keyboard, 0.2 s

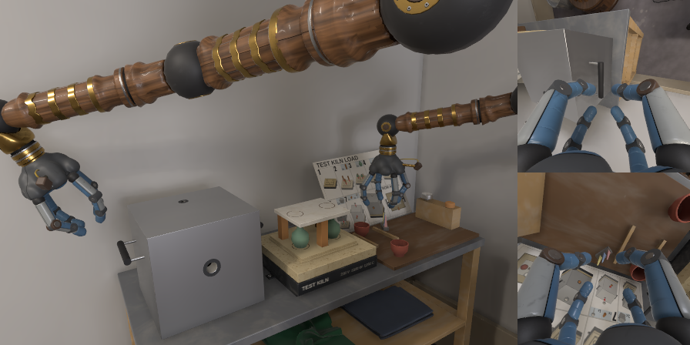R 459 470 1270, 0 100 -1, -100 0 -9, 98, tips 0 -45 179, 44 0 179, 0 73 179, -45 0 179. L -423 301 781, 40 89 22, -20 32 -93, 47, tips 0 34 179, 34 0 178, 0 -34 178, -34 0 178. Base. Camera 600, -1 26 97, 100 5 0

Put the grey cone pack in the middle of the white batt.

R> d1 f11 x1
